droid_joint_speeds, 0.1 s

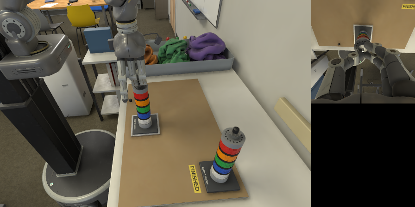R joints -8 24 -41 114 5 58 32, 482 -221 268, 0 0 -100, -4 -100 0, 0, tips 0 -11 173, 30 11 176, 0 11 177, -30 99 174. Torso joints 844. Base. Camera 520 -766 626, 4 75 -67, 99 -10 -5

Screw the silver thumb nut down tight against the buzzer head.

[-0.05, -0.01, -0.05, 0.04, 0.02, -0.01, 0.19, 1.00, 0.000, 0.010, 0.000, 0.000, -0.011, 0.000, 0.000, 0.000, 0.000, 0.000, -0.015, 0.005, 0.000, 0.000, 0.000, 0.00]
